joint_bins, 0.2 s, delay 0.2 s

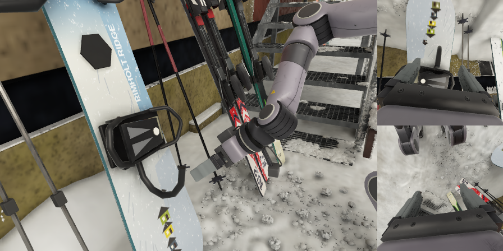R joints 111 6 -83 95 -68 97 -89, 341 20 775, 0 0 -100, 0 100 0, 94. L joints 82 25 130 104 161 64 56, 239 685 471, 44 57 -70, -68 72 15, 94. Torso joints 48. Camera -295 852 842, 88 -20 -42, -24 -97 -4

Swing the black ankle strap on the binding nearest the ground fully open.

done
